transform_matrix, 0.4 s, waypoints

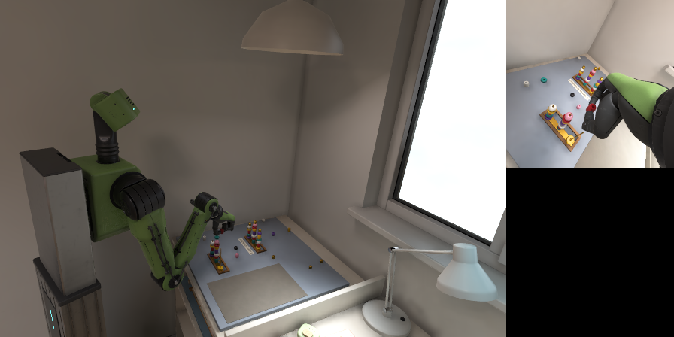R 431 -130 936, 4 8 -100, 100 0 4, 4, tips 17 33 107, 19 58 108, 6 44 67, -10 42 59. Base. Camera -325 -940 1624, 71 62 -33, 68 -73 7
matrix: -0.003 0.999 0.044 0.431 0.997 0.000 0.077 -0.130 0.077 0.044 -0.996 0.936; gripper: 0.004; thumb: 0.017 0.033 0.107; index: 0.019 0.058 0.108; middle: 0.006 0.044 0.067; ring: -0.010 0.042 0.059
base: 0.000 0.000 0.000

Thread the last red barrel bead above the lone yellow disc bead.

matrix: -0.005 0.999 0.045 0.430 0.997 0.002 0.080 -0.130 0.080 0.045 -0.996 0.936; gripper: 0.001; thumb: 0.018 0.035 0.104; index: 0.019 0.054 0.106; middle: 0.007 0.045 0.067
base: 0.000 0.000 -0.075
